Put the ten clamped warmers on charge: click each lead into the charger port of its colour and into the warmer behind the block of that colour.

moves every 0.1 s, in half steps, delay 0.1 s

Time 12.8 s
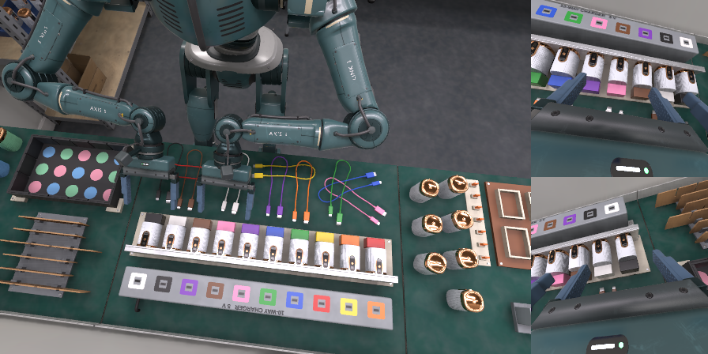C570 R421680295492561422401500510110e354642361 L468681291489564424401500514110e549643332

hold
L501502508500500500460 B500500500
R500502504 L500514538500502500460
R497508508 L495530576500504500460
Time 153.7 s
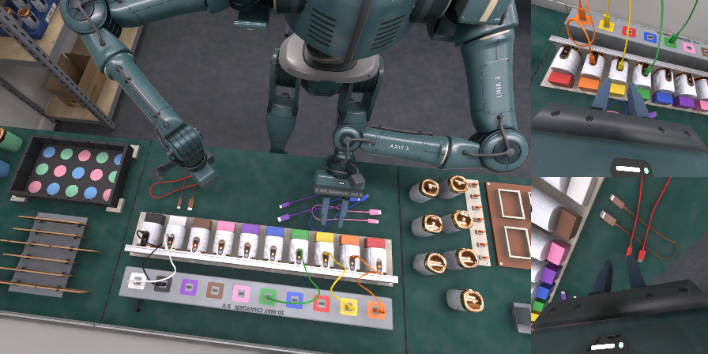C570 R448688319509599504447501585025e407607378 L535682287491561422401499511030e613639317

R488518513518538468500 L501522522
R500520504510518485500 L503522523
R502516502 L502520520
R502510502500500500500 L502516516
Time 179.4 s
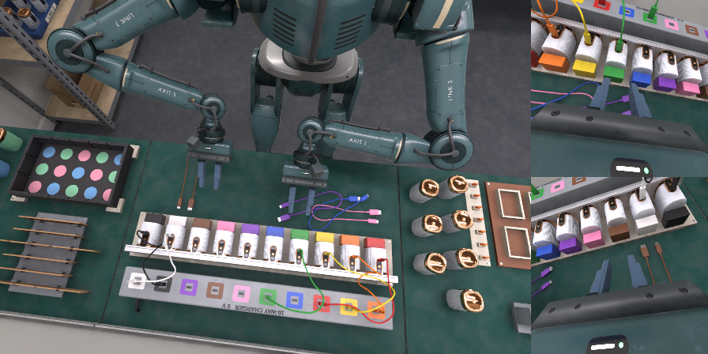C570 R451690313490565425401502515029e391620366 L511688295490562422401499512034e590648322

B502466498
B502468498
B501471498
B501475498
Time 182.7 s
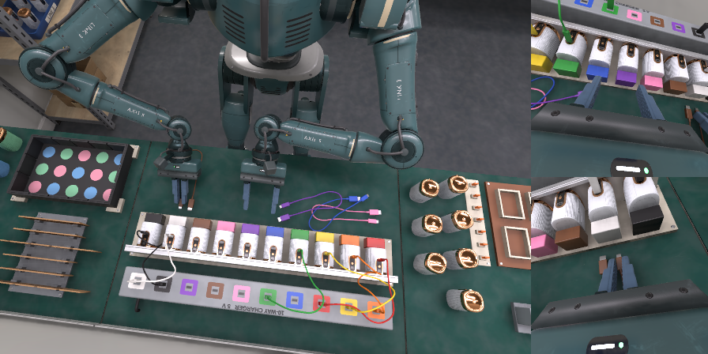C570 R432706306493564424401502510011e376627361 L489688296489562422401499513071e569648322

hold
hold
hold
hold
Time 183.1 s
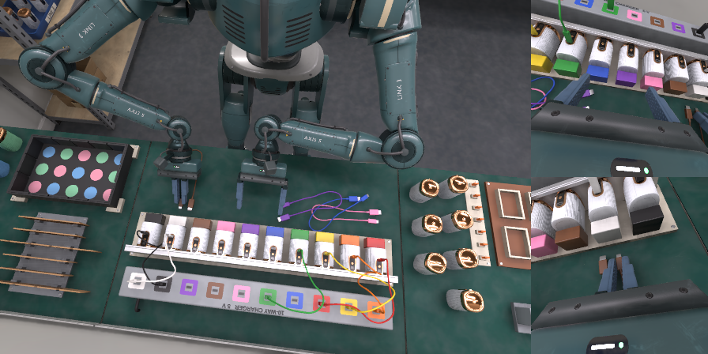C570 R432706306493564424401502510010e376627361 L490688296489562422401499513100e569648322

R496508500 L498500500
R496494500 L498500502500504500500
R498474500 L497498506502510500500
R501436494502504500500e490464499 L498492514502516500500
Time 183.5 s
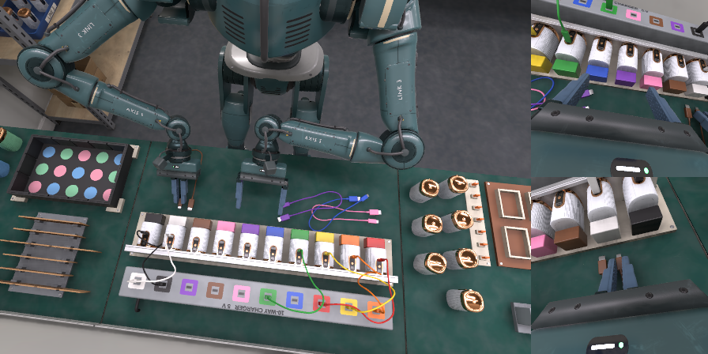C570 R432704306493565425401502510010e375626362 L489688297486562423401499517100e570647322

R503408488500508500500e488454497 L498490518500522500500
R506390483500514500500e491450491 L498490520500526500500
R507382477500520502500 L498490518500526500500
R509376473500522502500 L498490520500524500500
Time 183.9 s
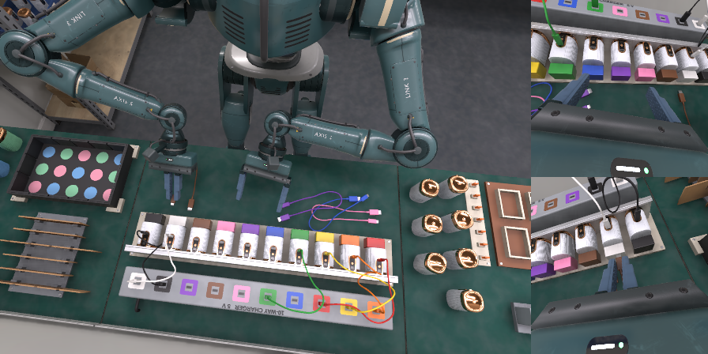C570 R433681303486566426402501519010e373616360 L489686301473562426406499533100e576643322

R509376471500522500500 L498490520500524500500
R509376473500522500500 L496490520500526500500
R509376473500524500500e525442457 L498490520502526500500
R511378473500524500500e529438459 L498490520502526500500
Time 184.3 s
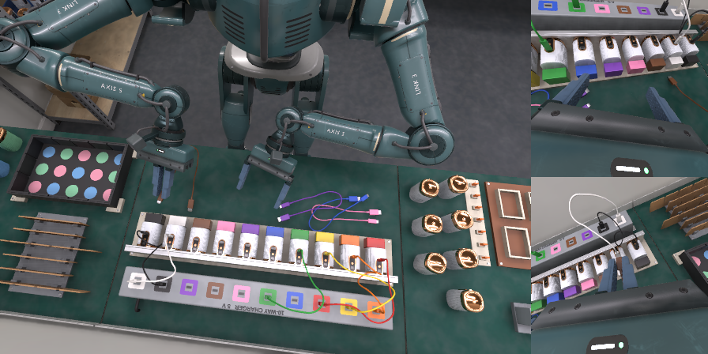C570 R435655297474566429406501535010e377605352 L488683305460562433414499550100e582639322

R509378473500522500500e534436464 L496490520500524500500
R509380475502522502500 L478496520500520500500
R509384477502520500500 L456502519500516500500
R506400485500514500500e525432489 L424512515500510500500
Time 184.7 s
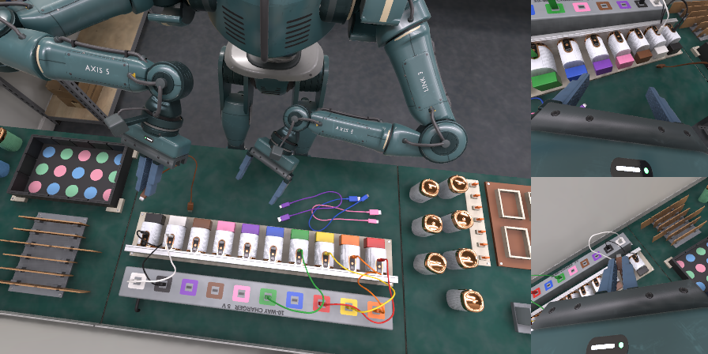C570 R437629291463566434413500549010e384592345 L483682309450562439422499563100e582637321

R503416490500508500500e518424504 L398520512
R500430496e513430514 L384524513
R500440498e506452515 L388524513
R500454498e505468513 L412518510
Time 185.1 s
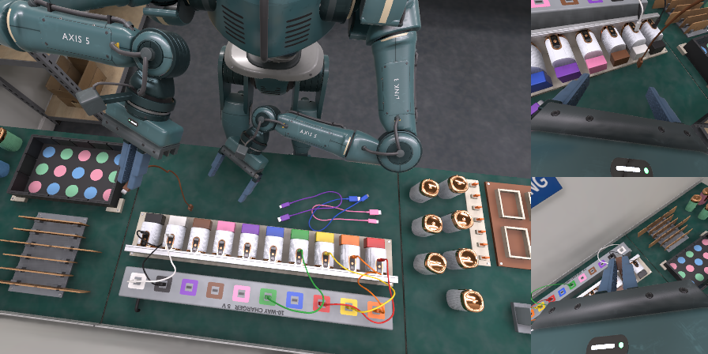C570 R437613290461566436415500552010e387578347 L461687312449562440423499564100e559644319

R500470500e503476510 L441512507
R500486500 L470506503
L490502501
R500500498
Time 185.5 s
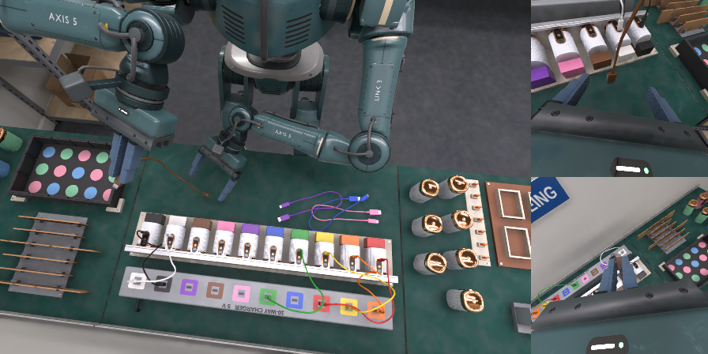C570 R437609290461566436415500552010e388575349 L452689313449562440423498564100e551646320

hold
R500500500
hold
hold
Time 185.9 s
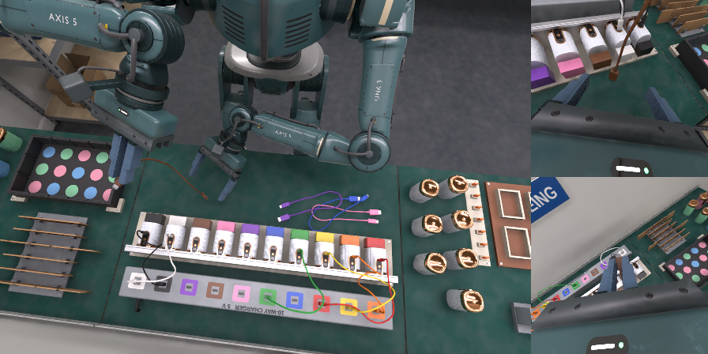C570 R437609290461566436414500552010e387575349 L453689313449562440423498564100e551646320

hold
hold
hold
hold
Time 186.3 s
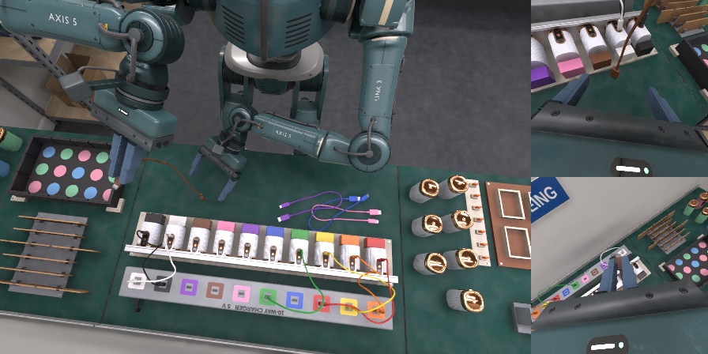C570 R437609290461566436414500552010e387575349 L453689313449562440423498564100e551646320

hold
hold
hold
hold
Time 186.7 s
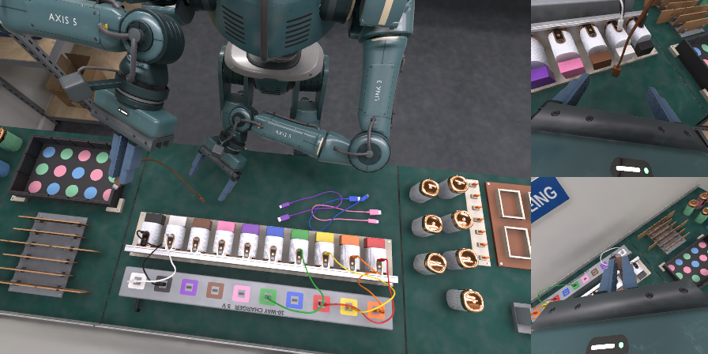C570 R437609290461566436415500552010e387575349 L453689313449562440423498564100e551646320

hold
hold
hold
hold
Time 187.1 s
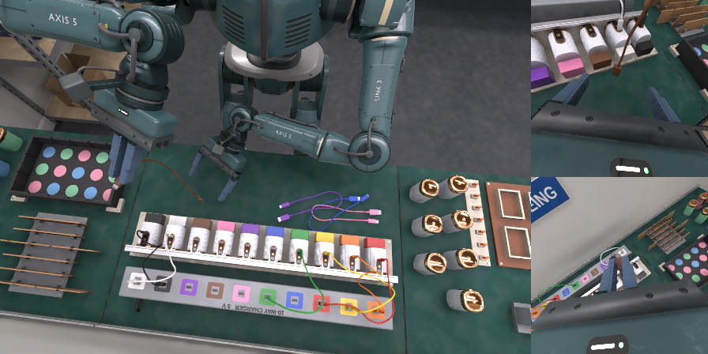C570 R437609290461566436415500552010e387575349 L453689313449562440423498564100e551646320

hold
hold
hold
hold
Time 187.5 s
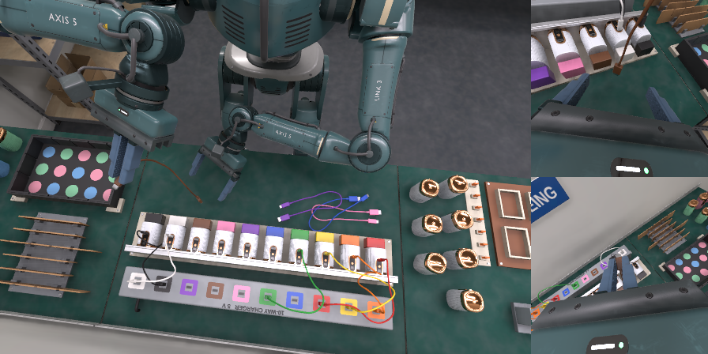C570 R437609290461566436415500552010e387575349 L453689313449562440423498564100e551646320

hold
hold
hold
hold
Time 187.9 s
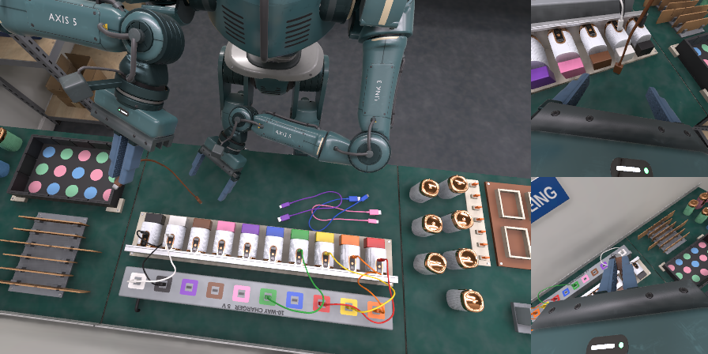C570 R437609290461566436414500552010e387575349 L453689313449562440423498564100e551646320

hold
hold
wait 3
L495502489500506500460
L488506479500512500460
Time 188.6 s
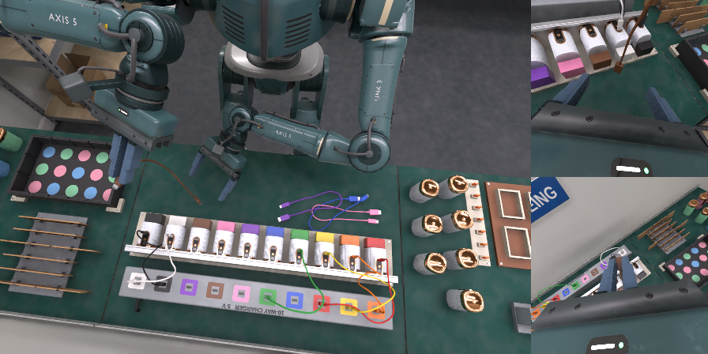C570 R437609290461566436414500552010e387575349 L452689313449562441424498565100e551646319

L484508466500518498460
L480510461500522498460
L482508464500520500460
L487504474500514500460
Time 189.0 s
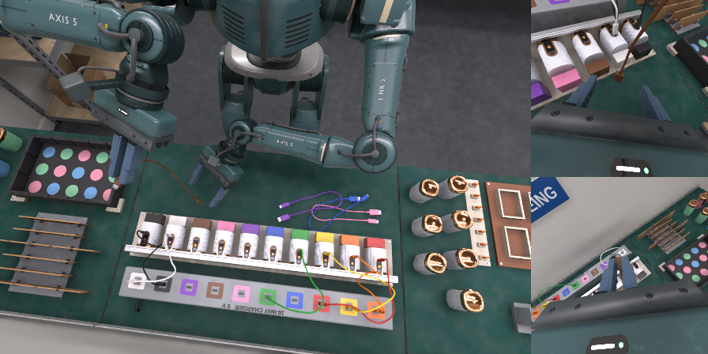C570 R437609290461566436415500552010e387575349 L449691306441562448433499574067e553641316

L491502487500508500460
L496500496500504500460
L500500500500500500460
L500500500500500500464
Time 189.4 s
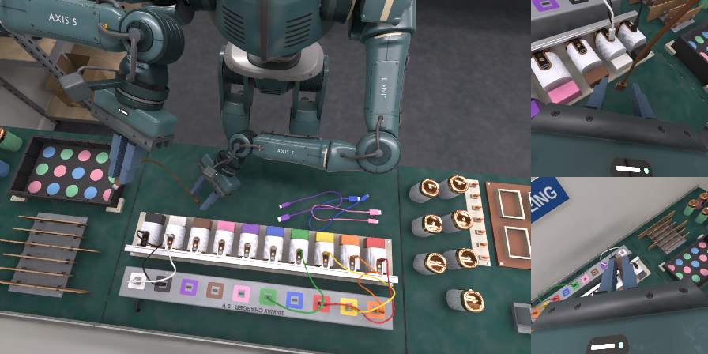C570 R437609290461566436414500552010e387575349 L447691303439562451437499578031e553639316

hold
hold
hold
hold
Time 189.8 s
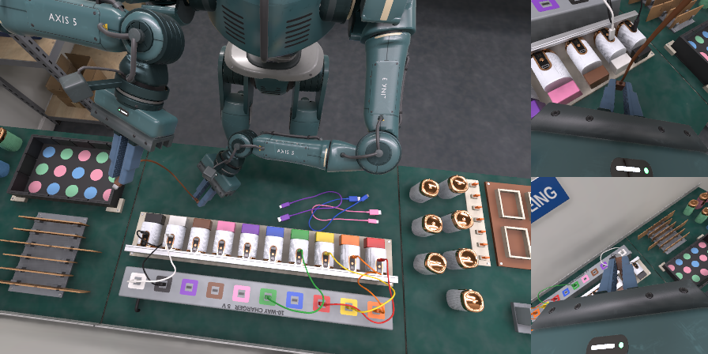C570 R437609290461566436414500552010e387575349 L447691303439562451437499578015e553639316

hold
R482510498493510489500 L505484493500492500500
R460522497487520474500 L508466485500484500500
R432540496479532457500 L511442473500476500500
R410552494474544445500 L516424466500468500500
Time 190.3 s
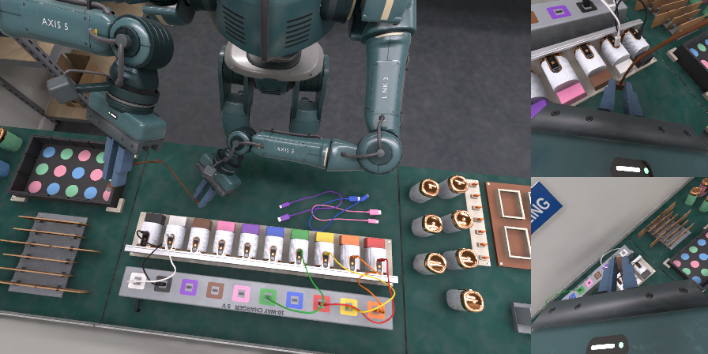C570 R430614290464567435424520562010e380581354 L449684300444562445430499571015e552637315

R400558495473550437500 L519414460500464500500
R404560495473552435500 L521416456500462500500
R432566492473554437500 L525432438500462500500
R467572486475554437500e480536536 L528450417500462500500
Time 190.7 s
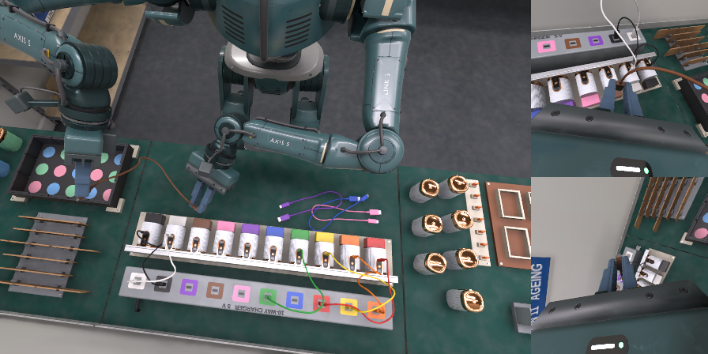C570 R411626288471569434471559575010e368595370 L453667290461563433413499549015e549631312

R512580481479554435500 L533472387500462500500
R543584479479554435500 L537488367500462500500
R557588478481556435500 L538500361500462500500
R557586480483556434500 L533506369500466502500
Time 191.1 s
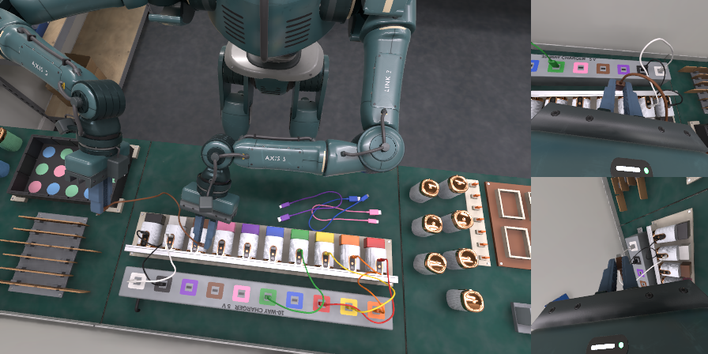C570 R417644284478572434532569565010e369602366 L461664264481564425403499523015e546627311

R542576487485556434500 L524532396500476500500
R527564491485558434500 L514556429500486500500
R514554498487558434500e502530502 L506568462498494500500
R506546501491558435500 L502562484
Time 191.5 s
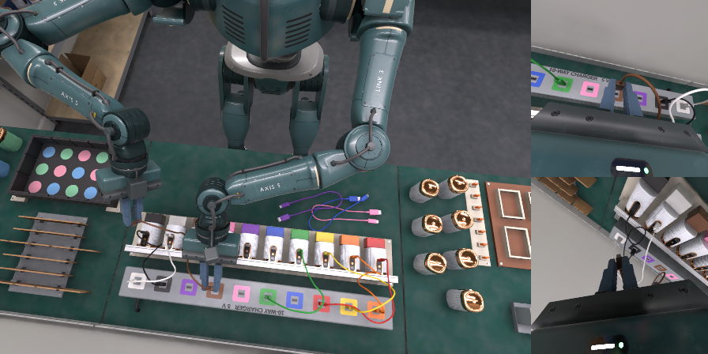C570 R424658281486574434582545534010e371611362 L464674247491564424401499510015e540630313

R502544502493558437500 L498544496
R502544502495558441500 L498524498
R502534500495546453500 L500512500
R502522500498530468500
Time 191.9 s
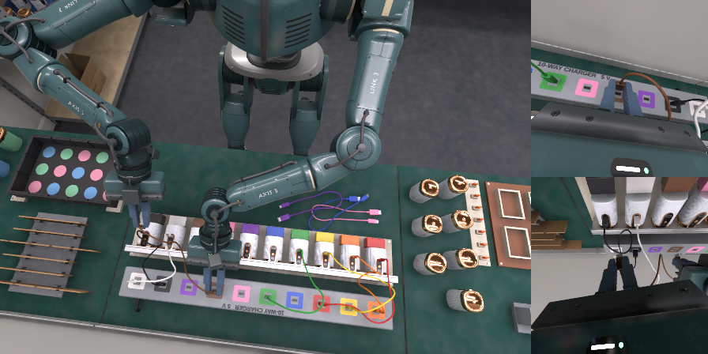C570 R424667282492576436600507496010e371617365 L464681246491564423401499510015e539633314

R500510500500516482500
R500504500
hold
hold
